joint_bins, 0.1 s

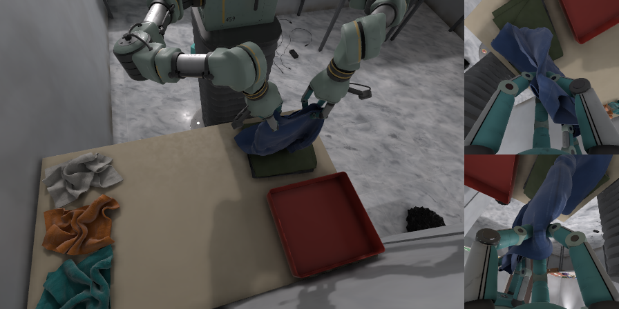R joints 95 28 -77 84 -102 98 33, 553 -41 359, 0 47 -88, -100 7 3, 7, tips 0 -20 143, 10 -1 147, -5 -2 147. L joints 108 19 -95 75 -110 114 14, 563 80 358, 0 -5 -100, 100 -8 0, 2, tips 0 10 147, 7 -5 149, -7 -5 148. Torso joints 408. Base. Camera 885 -288 897, -41 16 -90, 28 96 5

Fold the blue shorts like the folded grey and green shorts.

127 127 127 125 128 128 126 48 128 128 128 128 128 128 128 128 128 127 126 127 124 128 127 126 69 128 128 128 128 128 128 128 128 128 128 128 128 128
